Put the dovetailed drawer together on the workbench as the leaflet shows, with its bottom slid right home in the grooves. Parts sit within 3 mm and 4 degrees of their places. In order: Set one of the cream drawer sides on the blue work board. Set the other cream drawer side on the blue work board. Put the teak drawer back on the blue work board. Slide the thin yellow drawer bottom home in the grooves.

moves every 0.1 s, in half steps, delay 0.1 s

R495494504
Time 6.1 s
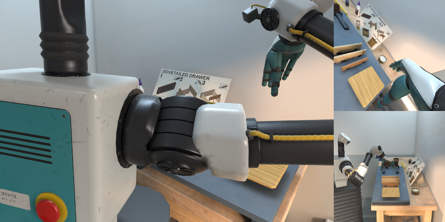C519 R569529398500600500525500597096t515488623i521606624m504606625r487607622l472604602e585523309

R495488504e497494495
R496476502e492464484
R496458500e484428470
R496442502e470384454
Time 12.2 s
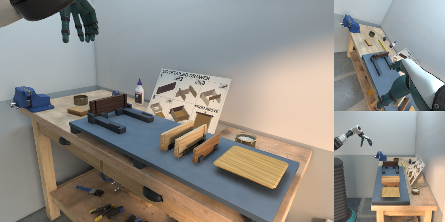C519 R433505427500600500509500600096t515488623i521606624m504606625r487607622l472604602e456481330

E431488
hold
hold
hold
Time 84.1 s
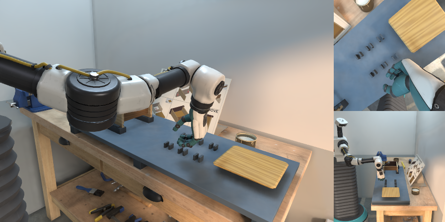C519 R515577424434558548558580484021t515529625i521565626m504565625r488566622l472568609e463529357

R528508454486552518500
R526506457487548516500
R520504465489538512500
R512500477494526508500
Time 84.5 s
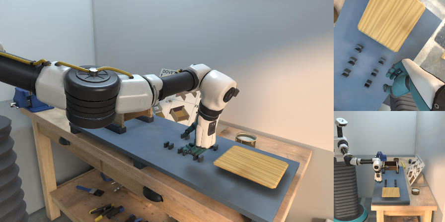C519 R521579416447556564539583460021t515529625i521565626m504565625r488566622l472568609e463527356

R502498487496514503500
hold
hold
hold
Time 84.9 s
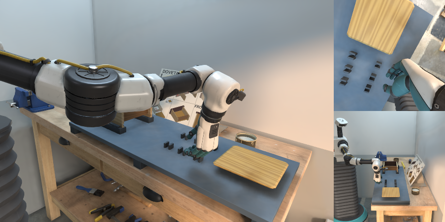C519 R523580414451556567533583455021t515529625i521565626m504565625r488566622l472568609e464526355

hold
hold
hold
R491496500
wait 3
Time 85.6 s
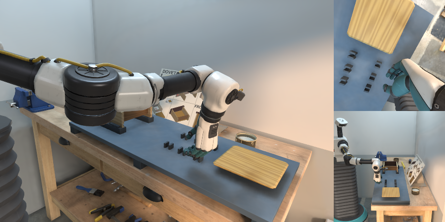C519 R523580414451556567534583455021t515529625i521565626m504565625r488566622l472568609e464525354

hold
B499498501
B498495502
B496492503
B495489504
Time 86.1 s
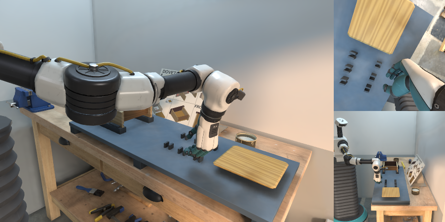C519 R524580413451556566534583455021t515529625i521565626m504565625r488566622l472568609e465526354

B493485505
B492482506
B491480507
B490477508
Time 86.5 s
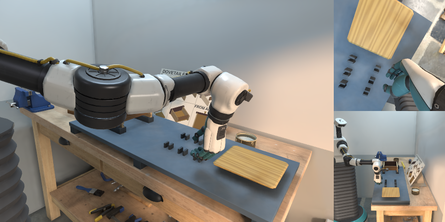C519 R529580410449556566534583456021t515529625i521565626m504565625r488566622l472568609e471526350

B488474510
B487472511
B486470511
B486468511
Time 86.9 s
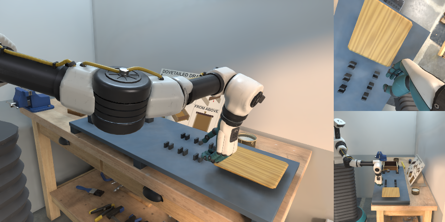C519 R536580407448556564536583457021t515529625i521565626m504565625r488566622l472568609e479526346

B485467512
B484465513
B484464513
B484463513
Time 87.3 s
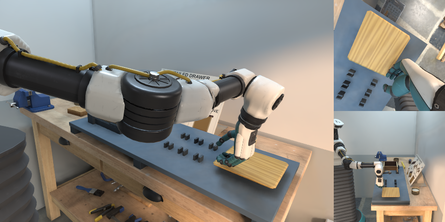C519 R546580403445556562537583458021t515529625i521565626m504565625r488566622l472568609e491526339

B483462514
B483462514
B482462514
B483462513
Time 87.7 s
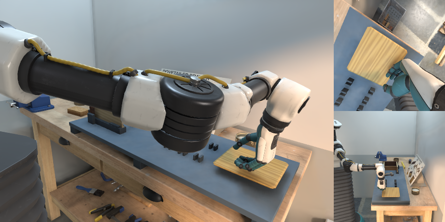C519 R558580398443556560539583460021t515529625i521565626m504565625r488566622l472568609e505526333

B483462513
B483463514
R496498499 B484464514
B484465513
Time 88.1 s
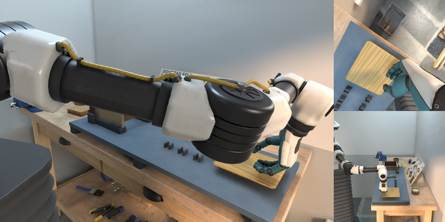C519 R570580394440556557541583461021t515529625i521565626m504565625r488566622l472568609e520525326

B485467512
B486468511
R493494499500500500500 B486469511
B487472510
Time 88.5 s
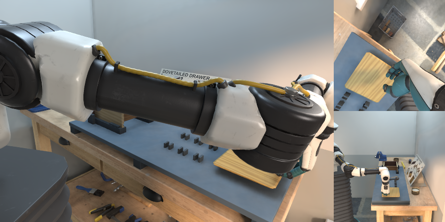C519 R581580391438556555542583463021t515529625i521565626m504565625r488566622l472568609e534526321

B488475509
B490478508
B491479508
B492482507
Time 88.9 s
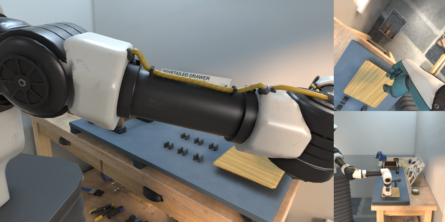C519 R589580389437556554543583464021t515529625i521565626m504565625r488566622l472568609e544526318

B493486505
B495488504
B496491503
B497495502
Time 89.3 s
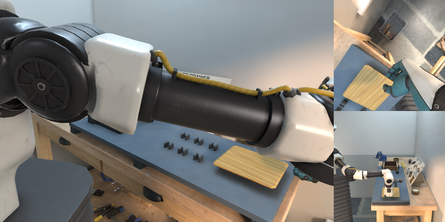C519 R593580388436556553543583465021t515529625i521565626m504565625r488566622l472568609e550526316

hold
hold
hold
hold
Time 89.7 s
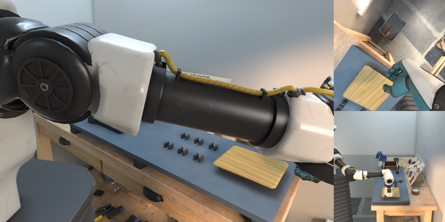C519 R594580388436556552544583465021t515529625i521565626m504565625r488566622l472568609e551526315

hold
R494520500498500499500
R490544505497500497500
R486558509497500497500
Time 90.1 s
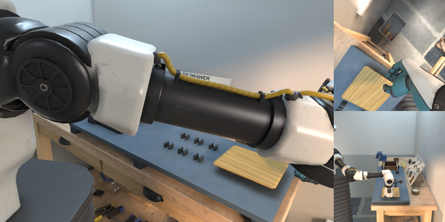C519 R593584388436557552544582464021t515529625i521565626m504565625r488566622l472568609e550530317

R484556512498500496500
R477540517
R469520520498502499500
R466504523
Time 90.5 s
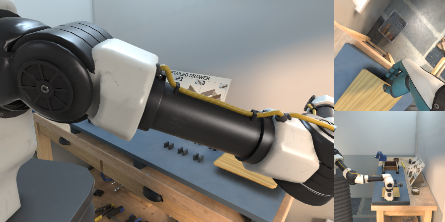C519 R591593391437558551545581463021t515529625i521565626m504565625r488566622l472568609e549536318

R467500522
R477498514
hold
hold
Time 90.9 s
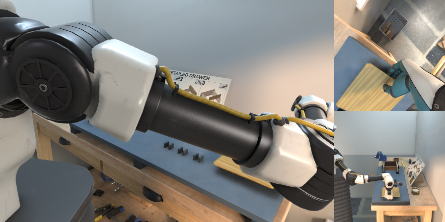C519 R586593395437559551545581463021t515529625i521565626m504565625r488566622l472568609e548537318

hold
hold
hold
R498496499
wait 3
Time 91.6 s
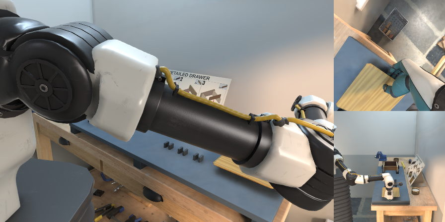C519 R586593395437558551545581463021t515529625i521565626m504565625r488566622l472568609e548538318

Rt500505500i500495500m500496500r500494500l500495500
hold
Rt499505500i500494500m500495500r500494500l500494500
Rt499505500i500494500m500495500r500494500l500494500
Rt500505500i500494500m500495500r500494500l500494500
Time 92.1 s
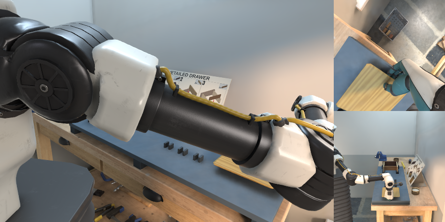C519 R586593395437558552545581463012t515533625i521560626m504561625r488560622l472563609e548538318

Rt500503500i500494500m500495500r500494499l501499500
Rt500500499i500498499m500495500r500500499
Ri500499499m500495500
Rt501508498i500495499m500500499r500498499l500499500
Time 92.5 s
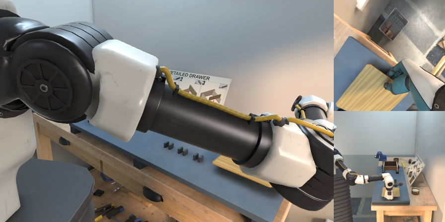C519 R586593395437558552545581463006t515533625i521555626m504555626r487556622l473560610e548538318

Rt502518495i499491498m500499498r500498499
Rt503525491i499487495m500496497r501497499l500498499
Rt503526490i499485494m500494497r501496499l500498499
R497490497502500501500i499486494
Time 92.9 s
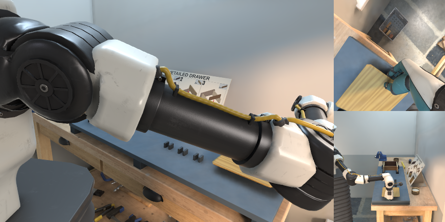C519 R586593395437558552545581463004t515536625i521554626m504555625r487557622l473559609e548538318

R497480497505500504500
R496470499506500508500r500496498
R496462499509500511500
R493458502512500513500
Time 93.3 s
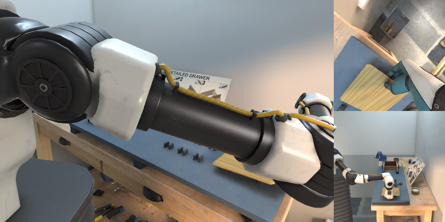C519 R586590395435555553542584465001t515537624i522553626m504554625r488556622l473558609e549535318

R489454504512500513500
R481450510512500516500
R473446516512500516500t502522491
R470448519512500516500
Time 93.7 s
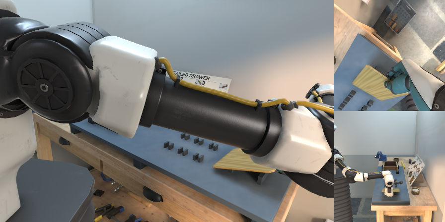C519 R584582396431544557534590472000t515538624i522553626m504554624r487554621l473557609e550530317

R471454517511500512500
R478466513508500509500
hold
hold
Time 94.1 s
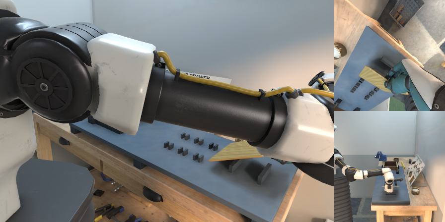C519 R580573400427534560526594479000t515538624i522552626m504553624r488553620l473557609e551526316

hold
R475496516505498504500
R451494534509498508500
R427492556512498513500
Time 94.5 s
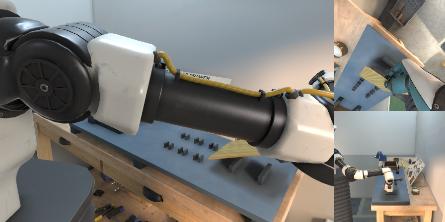C519 R579573401427532560524595480000t515538624i522552626m504553624r488553620l473557609e551527316

R416492565514498515500
R410492572514498515500
R411492571511500512500
R410494572508500509500
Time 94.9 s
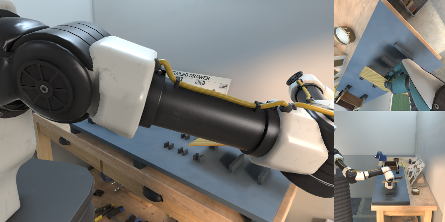C519 R563572414423520561516598488000t515538624i522552626m504553624r488553620l473557609e549533318

R410494572506500505500
R408496571
R408496571502500501500
R407496572
